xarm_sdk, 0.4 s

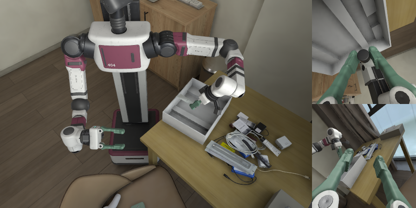R 478 17 204, 11 99 5, 67 -3 -74, 46. L 266 351 152, -22 -41 -89, 66 -73 17, 22. Camera 910 155 983, -62 1 -79, 1 100 0
right.set_servo_cartesian([477.6, 17.0, 203.7, -85.8, -41.8, -8.8])
right.set_gripper_position(390)
left.set_servo_cartesian([266.4, 350.6, 151.6, 169.1, 25.6, 37.5])
left.set_gripper_position(189)

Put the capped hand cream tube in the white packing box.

right.set_servo_cartesian([477.6, 17.3, 203.9, -85.9, -41.7, -8.9])
left.set_servo_cartesian([213.7, 393.6, 116.1, 179.3, 30.6, 33.8])
left.set_gripper_position(105)
